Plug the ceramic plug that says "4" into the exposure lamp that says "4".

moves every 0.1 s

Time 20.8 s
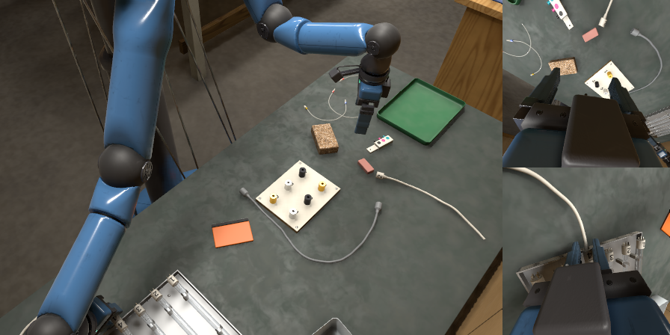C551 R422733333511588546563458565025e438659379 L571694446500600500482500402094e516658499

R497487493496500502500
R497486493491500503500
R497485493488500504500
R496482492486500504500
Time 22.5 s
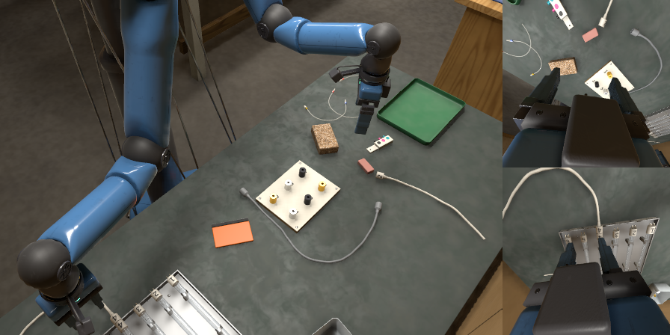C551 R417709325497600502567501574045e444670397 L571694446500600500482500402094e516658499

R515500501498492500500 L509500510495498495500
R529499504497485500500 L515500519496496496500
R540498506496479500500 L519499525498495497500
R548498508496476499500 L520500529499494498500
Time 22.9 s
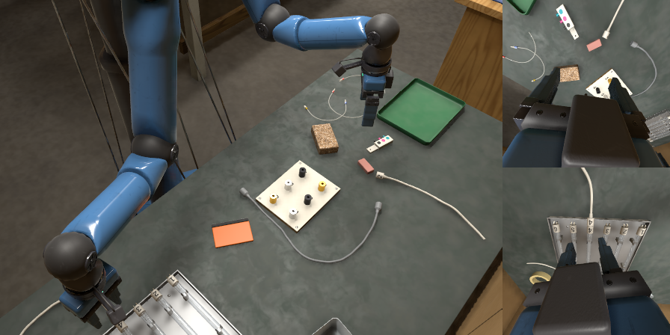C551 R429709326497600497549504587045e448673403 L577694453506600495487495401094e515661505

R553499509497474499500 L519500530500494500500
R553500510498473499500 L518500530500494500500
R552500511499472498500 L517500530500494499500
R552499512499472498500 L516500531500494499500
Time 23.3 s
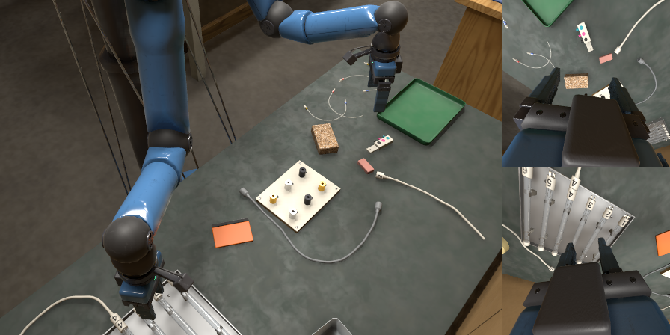C551 R452708330500600492510508599045e455675410 L586694467508600495496495400094e518662511

R552499514499473498500 L516499531500494499500
R552499515499473498500 L515499532500495499500
R552500517499473499500 L514500531500495499500
R551500518499473499500 L510500524501495499500
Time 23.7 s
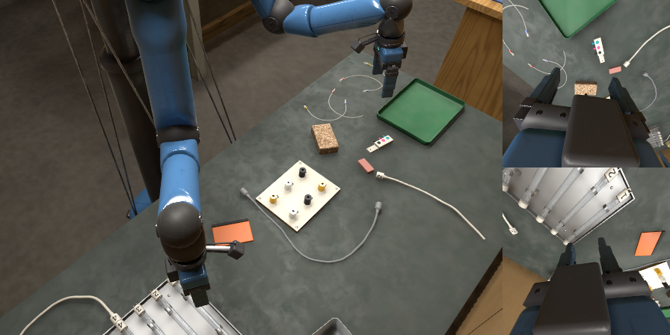C551 R476708337505600492469510595045e459676416 L593694481509599495505494400094e520663517

R550501519500472499500 L506500516501497500500
R549501520500472499500 L503500508
R549500522499473499500
R548500524499473499500
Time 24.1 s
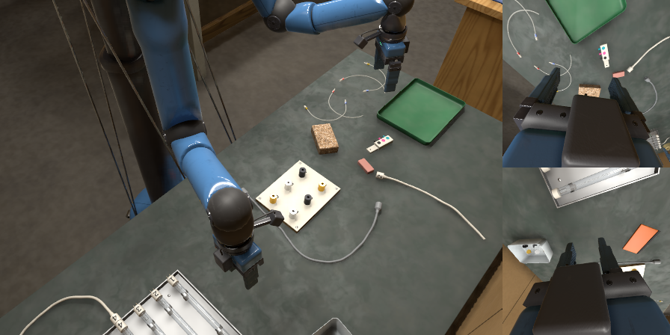C551 R498708346509599493432511573045e462677418 L594694485509599496507495400094e520663518

R547501526500473500500
R547501527499473500500
R547501528497473499500
R545502530496473498500
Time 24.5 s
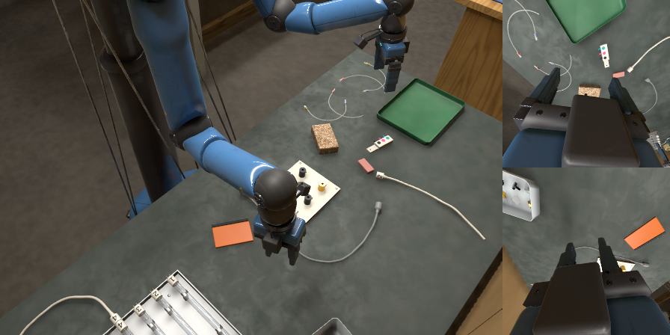C551 R519709358511599495409512539045e465677420 L594694485509599496507495400094e520663518

R543502531496473498500
R542502533496473499500
R541502534496473499500
R540502536496473499500
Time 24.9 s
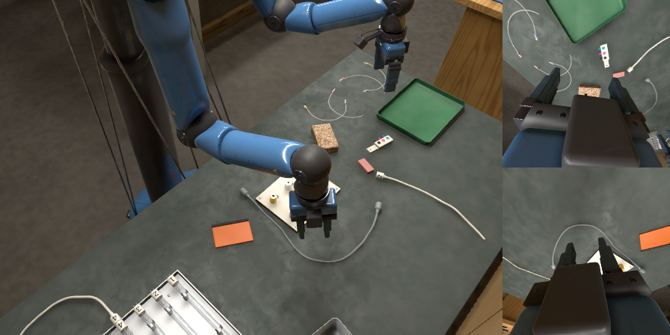C551 R538710372514599493401514497045e469676422 L594694485509599496507495400094e520663518

R538502537495473499500
R537503538495474499500
R537504539495474499500
R536505539495473499500
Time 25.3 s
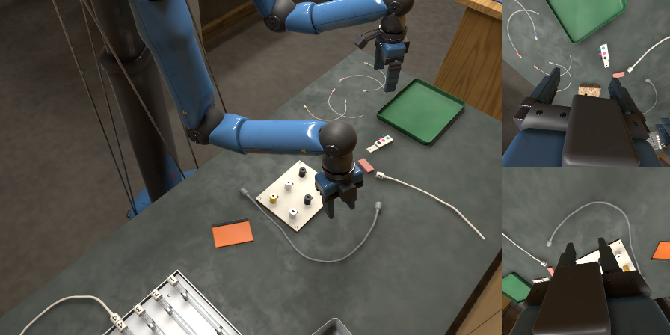C551 R554712389518598492411512457045e474676425 L594694485509599496507495400094e520663518

R536505539495473499500
R536506539494473499500
R536507538493474500500
R536509539494475500500
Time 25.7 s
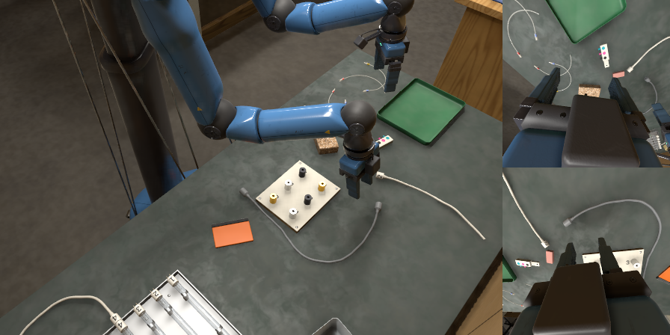C551 R570715406521597491436506424045e481674427 L594694485509599496507495400094e520663518

R535511539494476500500
R534514538496481500500
R533517538497487499500
R529520534
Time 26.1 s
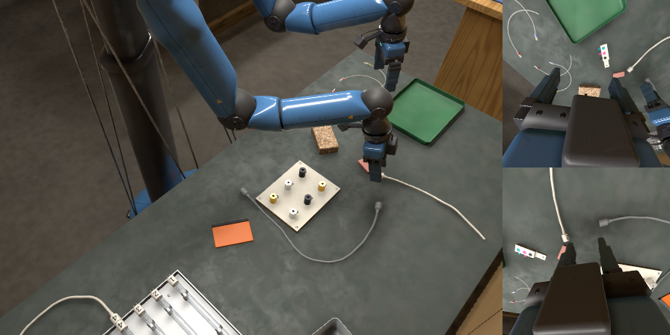C551 R586721423523597490461500408045e492670432 L594694485509599496507495400094e520663518

R524522529
R516517520
R510511512
R505505505 L499499500
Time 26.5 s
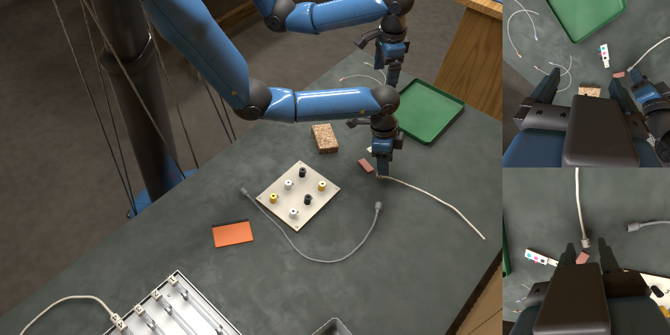C551 R594729433524597490461500408045e500666435 L594694485509599496507495400094e520663518

R501501501500500500500
hold
hold
hold
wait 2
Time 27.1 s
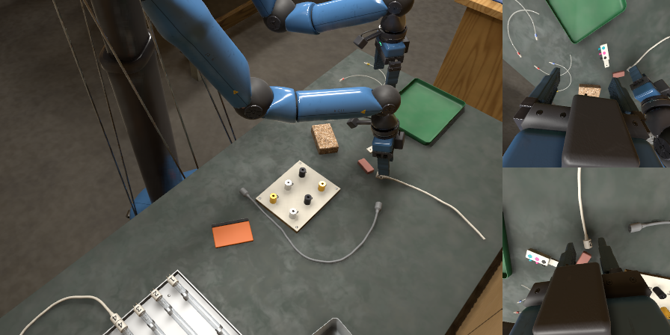C551 R594729433524597490462500408045e500666435 L594694485509599496507495400094e520663518

R499504500500499500486
R499508500
R500514499501499500500
R501517500501498499500
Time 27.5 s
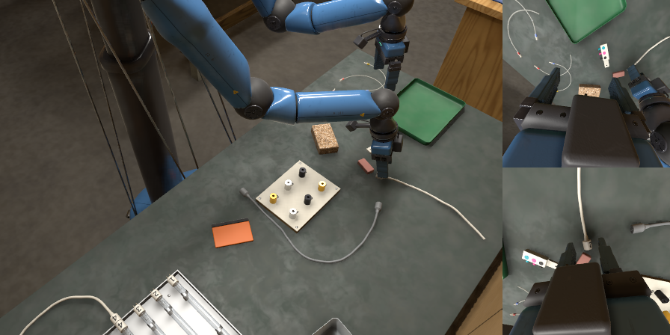C551 R594733433524597491463500407038e501666435 L594694485509599496507495400094e520663518

R500516500
R499513500
R500510500
R500508500
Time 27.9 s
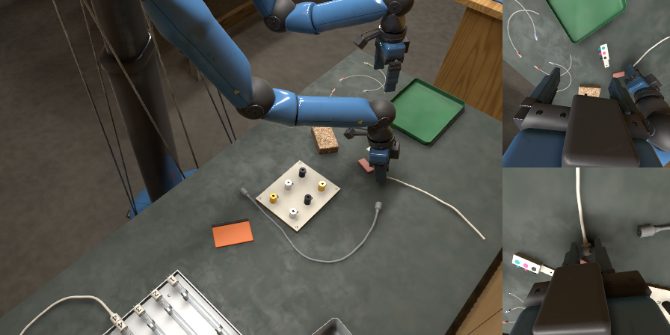C551 R594739433524597491464501407031e501665435 L594694485509599496507495400094e520663518

hold
hold
R500500500500500500469
hold
hold
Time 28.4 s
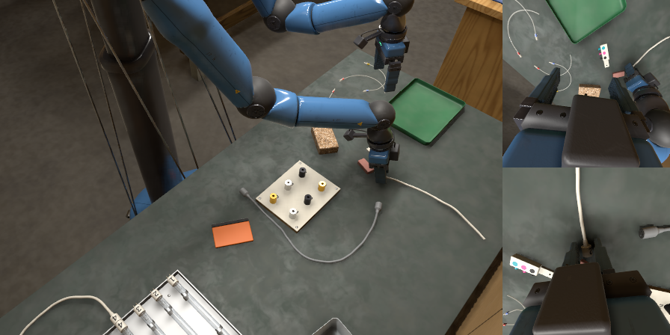C551 R594740433525597491464501407031e502665435 L594694485509599496507495400094e520663518

hold
hold
hold
hold
hold
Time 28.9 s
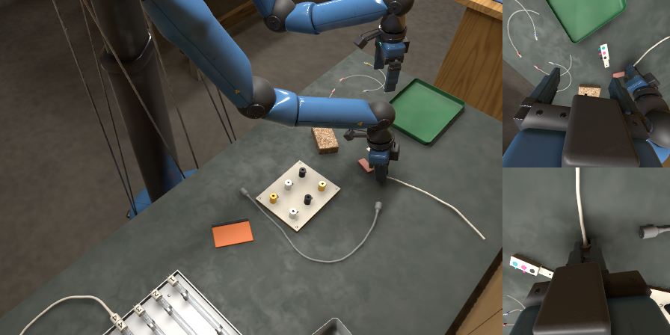C551 R594740433525597491464501407018e502665435 L594694485509599496507495400094e520663518

R500494500499500497500
R500487500498498494500
R502479500497493491500
R504476500496488488500
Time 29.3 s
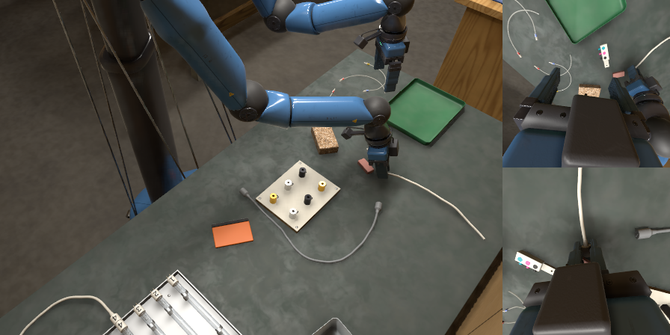C551 R595735433533594490469501405018e496668435 L594694485509599496507495400094e520663518

R506479499497483489500
R508484499499479492500
R509489499500478494500
R508493500500478496500
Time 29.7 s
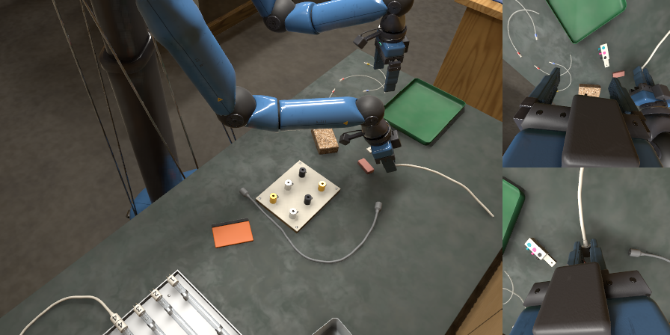C551 R597728433546589498494501400018e490671433 L594694485509599496507495400094e520663518

R507496499500477498500
R507499499500477499500
R507503500499477501500
R506508500498478504500
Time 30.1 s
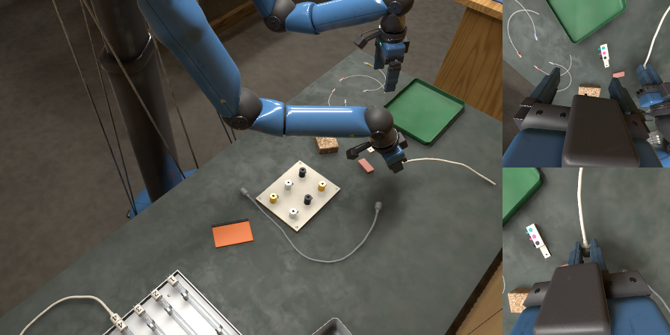C551 R600727433546588514528500404018e495669430 L594694485509599496507495400094e520663518

R505515499497483508500
R503521499495488510500
R501520500495494509500
R499516500495498508500
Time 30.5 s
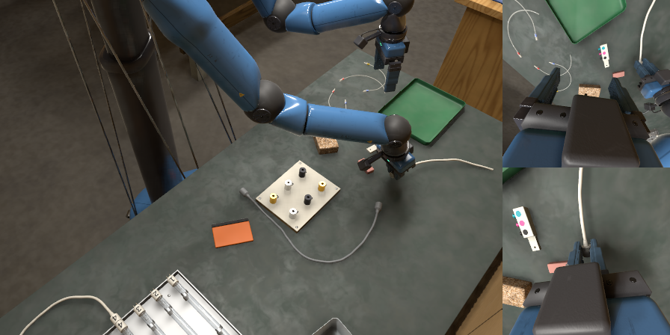C551 R603736432530594518550501414018e508661428 L594694485509599496507495400094e520663518

R499512500496500506500
R499509500497500505500
R499505500498500503500
hold
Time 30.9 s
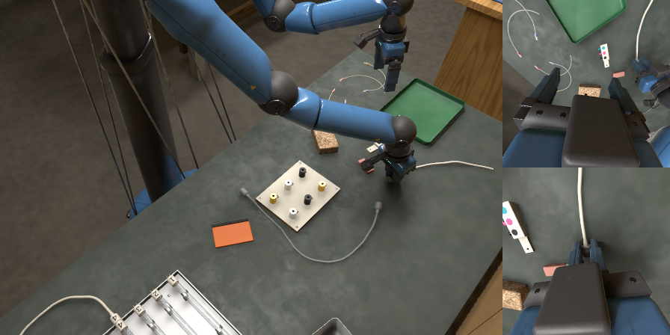C551 R602740432522597514550501414018e514657429 L594694485509599496507495400094e520663518

hold
hold
R500500500500500500514
hold
hold
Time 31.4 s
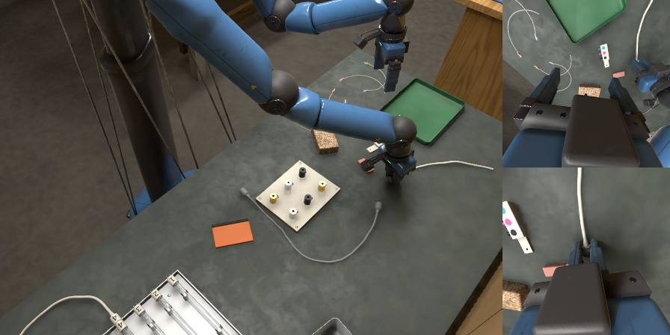C551 R602740432522597513550500414018e514656429 L594694485509599496507495400094e520663518

hold
hold
hold
R499497500500500500518
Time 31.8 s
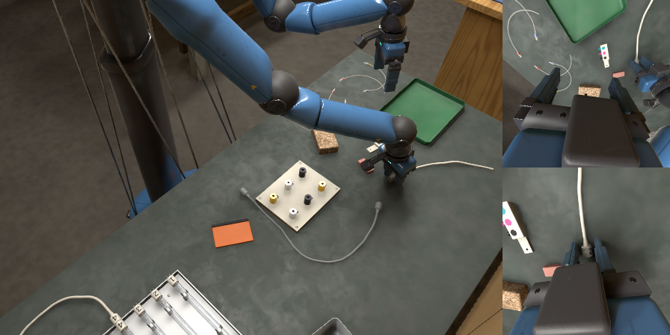C551 R602740432522597513550501414032e514656429 L594694485509599496507495400094e520663518

R497491499
R496481498
R495468497
R494460497
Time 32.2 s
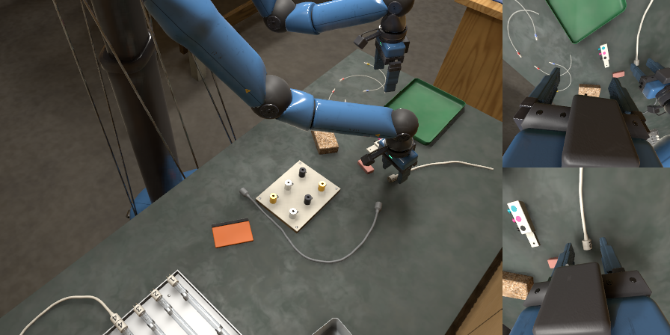C551 R601734432522597513550500414050e509660429 L594694485509599496507495400094e520663518

R495459497
R497465498
R498476499
R499487499
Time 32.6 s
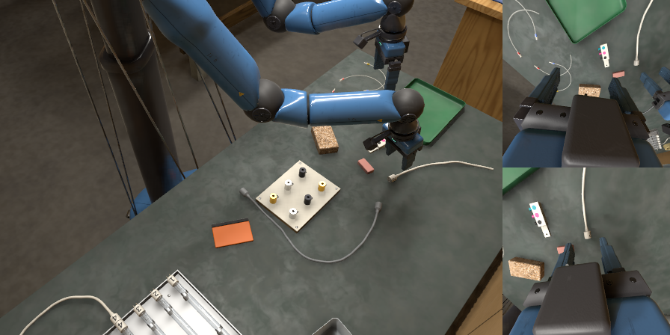C551 R599717431522597513550500414050e506662429 L594694485509599496507495400094e520663518

hold
hold
hold
hold
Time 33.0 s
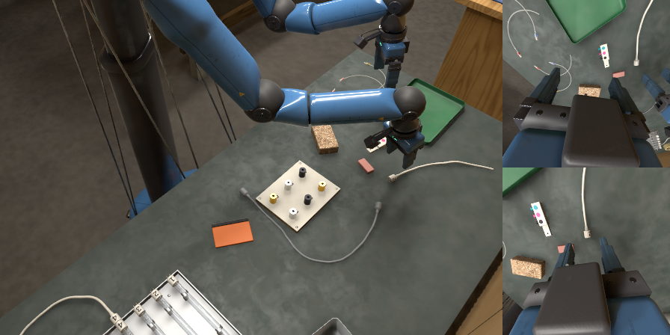C551 R599716430522597513550501414050e506662429 L594694485509599496507495400094e520663518

hold
hold
hold
hold
